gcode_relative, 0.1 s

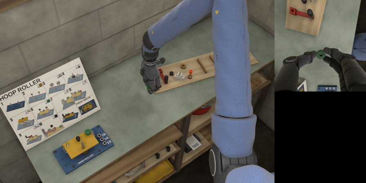R 309 -809 125, 0 -2 -100, -50 87 -1, 18, tips 0 -21 176, 15 19 178, -15 20 178. Base. Camera 376 229 1407, 0 -62 -79, -100 2 -2

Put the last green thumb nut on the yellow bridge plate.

G91 G1 X22.6 Y16.1 Z1.2 A0.0 B-0.1 C8.1 S3.8
M100 (base) 0.0 0.0 0.1
